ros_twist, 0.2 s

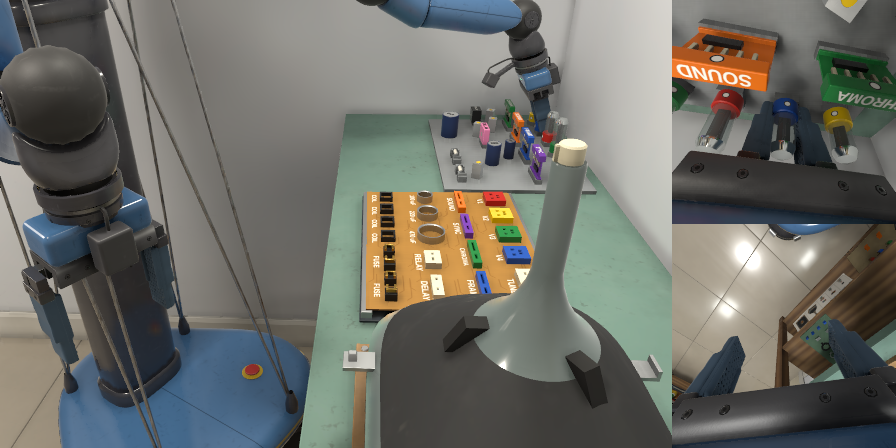R 357 -301 862, 0 0 -100, 14 99 0, 94. L 510 661 786, 30 17 -94, -48 88 0, 26. Base. Camera 782 -547 1221, -48 72 -51, 84 55 -2

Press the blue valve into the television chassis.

right_twist: {linear: {x: 0.000, y: 0.000, z: 0.000}, angular: {x: 0.00, y: 0.00, z: 0.00}}
right_gripper: {position: 0.094}
left_twist: {linear: {x: 0.001, y: 0.000, z: 0.007}, angular: {x: 0.00, y: 0.00, z: 0.00}}
left_gripper: {position: 0.000}
cmd_vel: {linear: {x: 0.000, y: 0.000}, angular: {z: 0.00}}
